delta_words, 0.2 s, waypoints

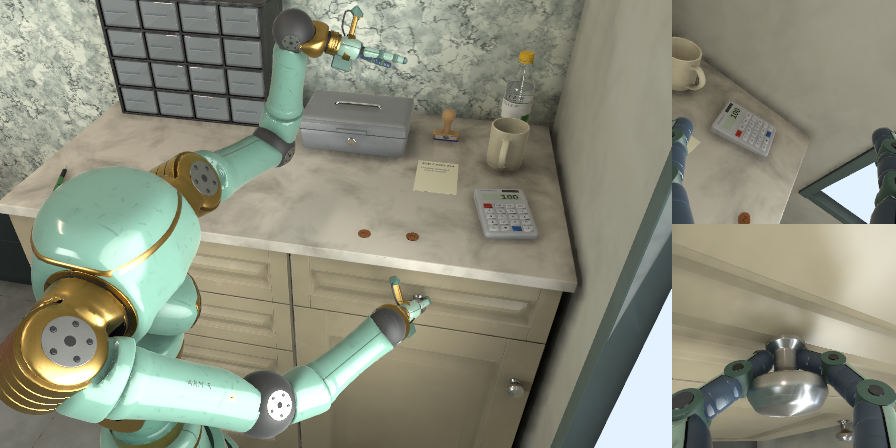R 155 766 774, 43 43 79, 85 -50 -19, 8, tips 0 -10 94, 0 9 94. L 97 357 920, 95 31 2, 16 -42 -89, 83, tips 0 50 96, 0 -49 97. Camera 1562, 0 60 80, 100 0 0

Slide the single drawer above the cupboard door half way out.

R left 1 near 6 tipaway 0 close 8t500523484i500467470 L right 0 tipaway 0
